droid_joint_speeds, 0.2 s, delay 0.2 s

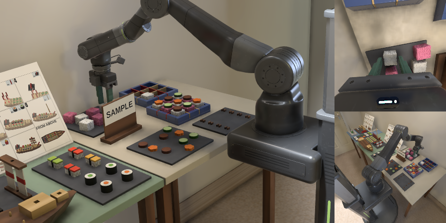R joints -13 71 43 0 67 107, 759 91 49, 0 0 -100, -100 7 0, 46. Torso joints 491. Base. Camera -762 1358 800, 64 -67 -38, -74 -67 -6

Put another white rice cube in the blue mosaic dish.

[0.00, 0.00, -0.01, 0.00, 0.01, 0.00, 0.68, 0.000, 0.000, 0.000, 0.00]
